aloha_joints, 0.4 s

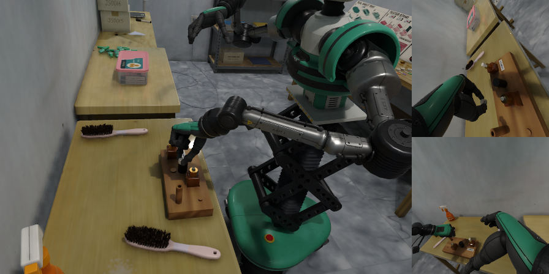R joints 53 50 -27 138 -114 67 -99, 426 -27 359, -1 78 -62, 100 6 6, 96, tips 15 -12 123, 21 106 124, 4 106 125, -13 107 122, -28 104 102. L joints 31 72 -28 110 82 -51 -46, 522 302 125, 33 16 -93, -46 89 -1, 2, tips 15 -35 124, 16 -58 125, 7 -45 64, -10 -42 57, -22 -42 52. Torso joints 223. Camera 574 903 614, -15 -81 -56, -99 11 10
[0.548, 1.253, -0.481, 1.912, 1.427, -0.882, -0.802, 0.02, 0.015, -0.035, 0.124, 0.016, -0.058, 0.125, 0.007, -0.045, 0.064, -0.010, -0.042, 0.057, -0.022, -0.042, 0.052, 0.917, 0.876, -0.470, 2.401, -1.997, 1.162, -1.727, 1.00, 0.015, -0.012, 0.123, 0.021, 0.106, 0.124, 0.004, 0.106, 0.125, -0.013, 0.107, 0.122, -0.028, 0.104, 0.102, 0.223]

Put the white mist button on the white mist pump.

[0.410, 1.412, -0.469, 2.092, 1.259, -0.742, -0.457, 0.00, 0.016, -0.045, 0.121, 0.018, -0.048, 0.121, 0.007, -0.045, 0.063, -0.010, -0.042, 0.056, -0.022, -0.042, 0.051, 0.918, 0.875, -0.472, 2.399, -1.998, 1.163, -1.727, 1.00, 0.015, -0.012, 0.123, 0.021, 0.106, 0.124, 0.004, 0.106, 0.125, -0.013, 0.107, 0.122, -0.028, 0.104, 0.102, 0.223]
